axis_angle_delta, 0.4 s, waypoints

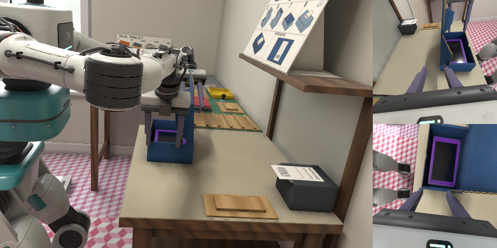R 423 -76 74, 4 29 -96, 99 -13 0, 76. L 561 193 113, 4 -76 -65, -100 -5 -1, 53. Base. Camera 322 -928 424, 18 93 -32, 98 -16 9

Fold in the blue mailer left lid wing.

right position: 0.0 0.0 -1.4; rotation: -0.99 -0.05 -0.11 0.9; gripper: 7.7
left position: -3.0 -5.1 0.0; rotation: -0.02 0.06 -1.00 8.8; gripper: 4.4
base: 0.0 0.0 0.0
